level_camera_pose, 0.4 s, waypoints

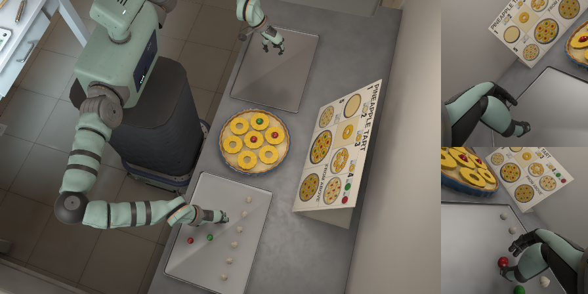R -136 1254 263, 0 100 0, 100 0 -2, 29, tips 13 19 105, 20 60 105, 6 60 105. L 88 1158 864, -1 100 0, -95 0 32, 24, tips 13 -14 105, 13 -65 106, 5 -37 62. Base. Camera 1293, -9 92 39, 100 9 0
R466813316500600500600500498029t500500500i500500500m500500500 L522790466499600500405500532024t500500500i500500500m500500500 B500500500

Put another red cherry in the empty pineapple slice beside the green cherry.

R466818316500600500600500498015t500507500i500492500m500492500 Lt501500500i500499500
